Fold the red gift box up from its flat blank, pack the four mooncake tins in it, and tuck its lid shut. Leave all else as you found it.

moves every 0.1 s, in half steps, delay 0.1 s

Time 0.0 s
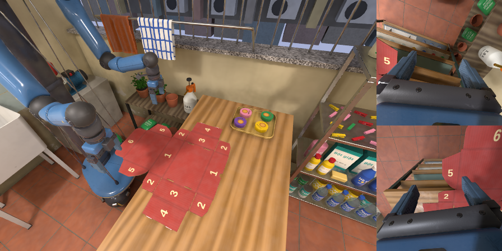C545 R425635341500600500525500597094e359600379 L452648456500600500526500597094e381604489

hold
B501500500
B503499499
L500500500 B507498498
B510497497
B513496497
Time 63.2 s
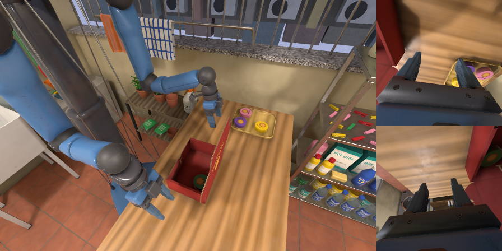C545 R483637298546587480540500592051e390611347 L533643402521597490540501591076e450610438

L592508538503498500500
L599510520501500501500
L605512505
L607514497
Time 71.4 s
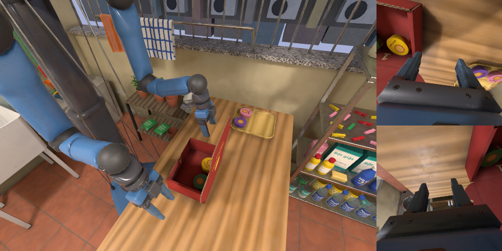C545 R483637298546587480540500592051e390611347 L525643392523597489539501592076e447610438

L555500595
L561502595501500501500
L562500593
L562500593501498501500
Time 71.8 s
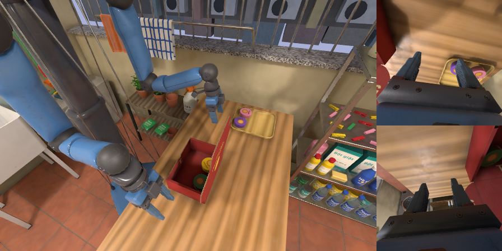C545 R483637298546587480540500592051e390611347 L538643412522597489540501592076e451610439

L564502589503498503507
L572506580
L582510568503500500500
L591516556
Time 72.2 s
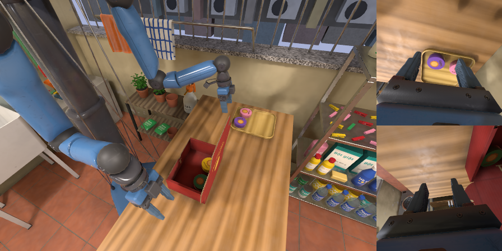C545 R483637298546587480540500592051e390611347 L553645430520597491539501592083e464607441

L598520546501500501500
L601522544501500501500
L593520539
L557512522
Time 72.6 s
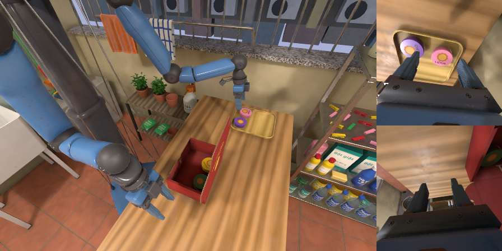C545 R483637298546587480540500592051e390611347 L572649440519598491539501592083e479602443

L520502506
L501498499501500499500
hold
hold
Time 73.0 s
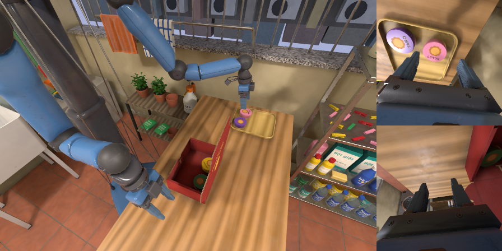C545 R483637298546587480540500592051e390611347 L577650442519598491539500592083e486598444

hold
L501502499
L503502497
hold
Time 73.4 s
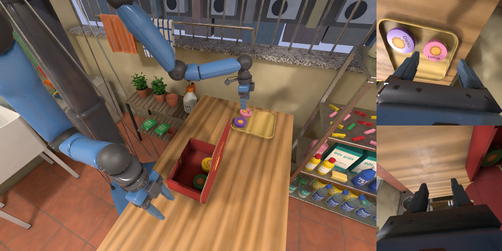C545 R483637298546587480540500592051e390611347 L577650441519598492539500592083e485598444

hold
hold
L504530490
L510558479
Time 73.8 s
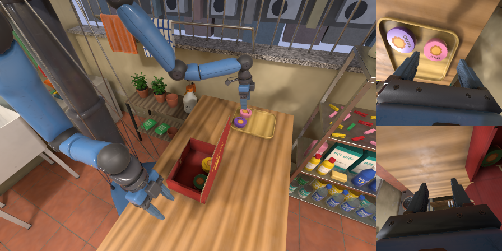C545 R483637298546587480540500592051e390611347 L577653440519598492539500592083e486598444

L510560482500502500500
L507546490500502500475
L503526497
L500508500
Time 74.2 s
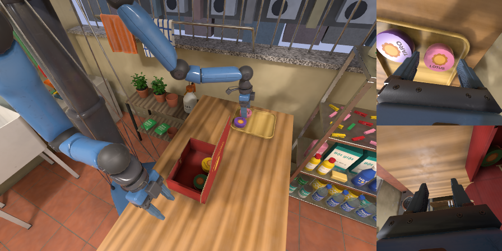C545 R483637298546587480540500592051e390611347 L579663438519598491540500592083e488597443

hold
hold
hold
L501500499
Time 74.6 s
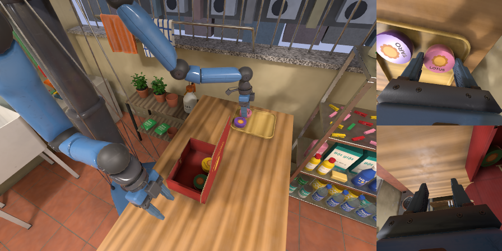C545 R483637298546587480540500592051e390611347 L579663438519598491540500592065e488597443

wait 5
L499500501
hold
hold
L489458497
L475420492
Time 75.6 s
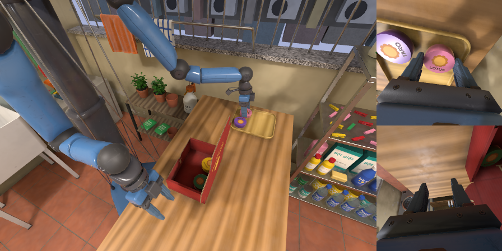C545 R483637298546587480540500592051e390611347 L579663438519598491540500592065e488597443

L450422482499500499500
L425448473499500499500
L408464468
L405472465499500499500
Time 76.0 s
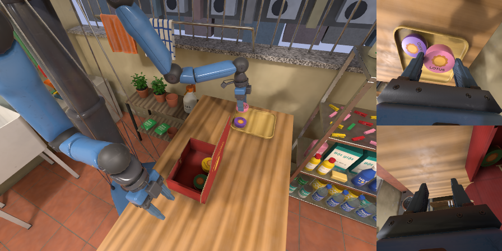C545 R483637298546587480540500592051e390611347 L566648433520597491540500592065e473604441

L405478459
L411482451
L418486438500500500500
L425492428499500499500
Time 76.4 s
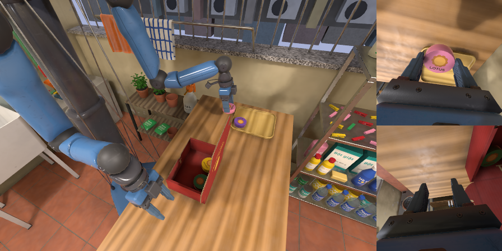C545 R483637298546587480540500592051e390611347 L549644425521597491540500592065e460608440

L429494421
L432496418499502499500
L432496418
L433496417499500499500
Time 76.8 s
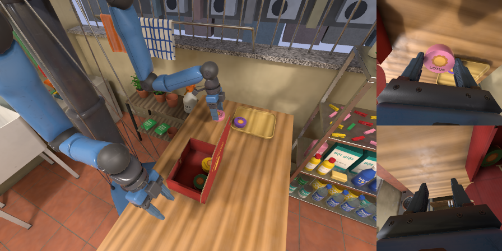C545 R483637298546587480540500592051e390611347 L531642406523597491540500592065e446611439

L435496415
L439498414499500499500
L445498411
L449498407
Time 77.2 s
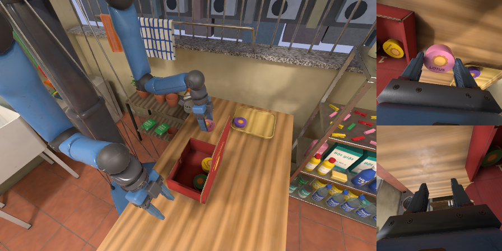C545 R483637298546587480540500592051e390611347 L518642387524597490540499592065e444611439

L453500405
L455502404
L456500403500500503500
L456500403
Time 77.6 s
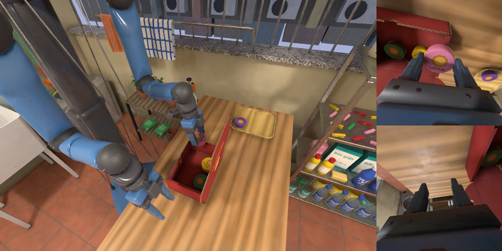C545 R483637298546587480540500592051e390611347 L507642367524597491540499592065e448610431

L456500403
L456502405499502501500
L463514418
L473534436499500504500
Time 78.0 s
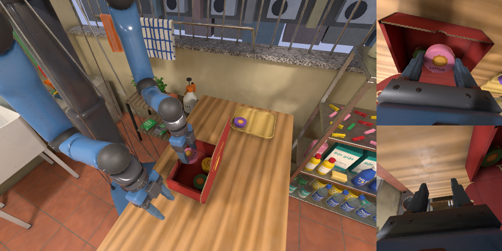C545 R483637298546587480540500592051e390611347 L499643348523597491540499592065e450608422

L487560462500500506500
L499578484500500506500
L501576499501500504500
L501562504501500501511
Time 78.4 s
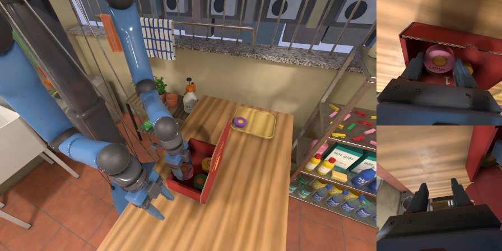C545 R483637298546587480540500592051e390611347 L496657338519598491540500592065e451606416

L500534503
L499512501
L500502500
hold
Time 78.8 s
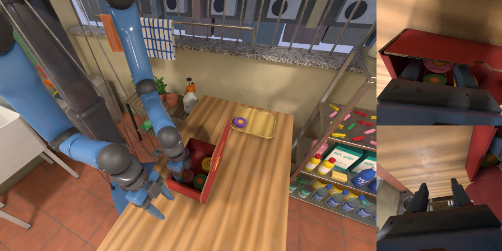C545 R483637298546587480540500592051e390611347 L496664339519598492540500592076e451606416

hold
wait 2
L493452504497500494500
L486408509494500492500
L490404521496500493500
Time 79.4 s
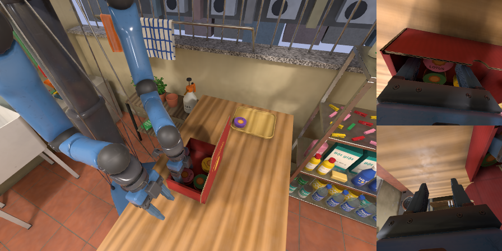C545 R483637298546587480540500592051e390611347 L495657339522597490540500592076e450607418

L503426540497500494500
L523458565500500497500
L540486590
L548498602501500501500
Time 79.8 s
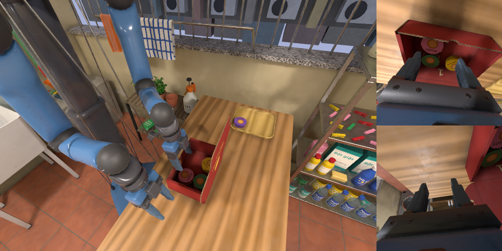C545 R483637298546587480540500592051e390611347 L496644348525596489540501592076e448608424

L548498602
L546498602501500501500
L546498602
L550500597501500501500
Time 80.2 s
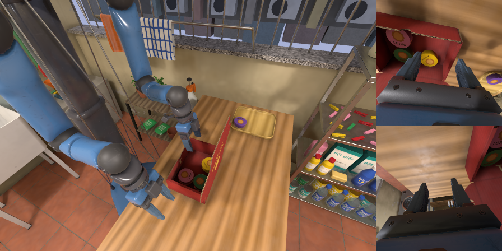C545 R483637298546587480540500592051e390611347 L506643370523597489540501591076e445610436

L554500593503498503500
L564500589
L574500582
L581500575503500500500
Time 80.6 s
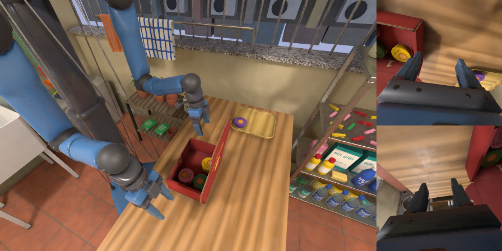C545 R483637298546587480540500592051e390611347 L518643391522597490540501592076e443611440

L586500569
L591502565501500501500
L593508559501500501507
L596516551
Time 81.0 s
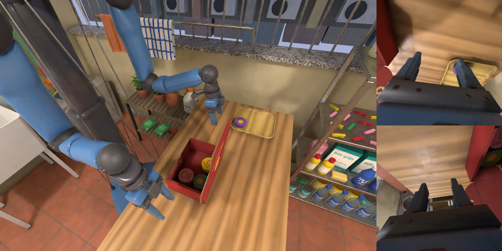C545 R483637298546587480540500592051e390611347 L536644406521597490540501592076e452610438

L598522544501500501500
L601524538
L595524535503500500500
L559514522
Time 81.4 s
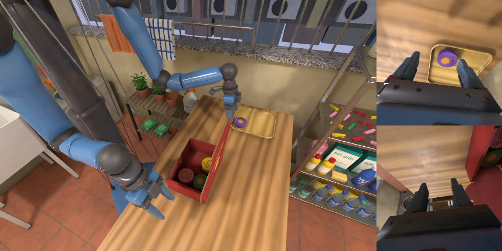C545 R483637298546587480540500592051e390611347 L560649418519598491540501591083e473604437

L521504507
hold
hold
hold
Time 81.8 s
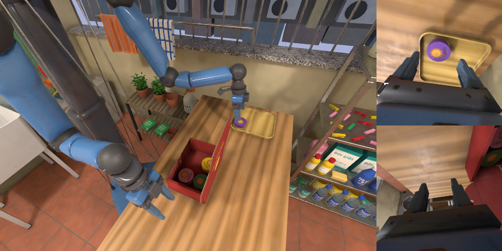C545 R483637298546587480540500592051e390611347 L565650420519598492540500591083e475603437

hold
L507530496500498500500
L513558493
L511560494
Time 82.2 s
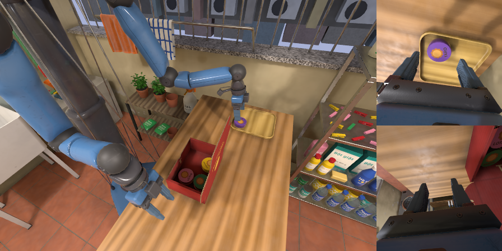C545 R483637298546587480540500592051e390611347 L566655419519598492540500592083e476603437

L508546497500500500475
L503526500
hold
hold
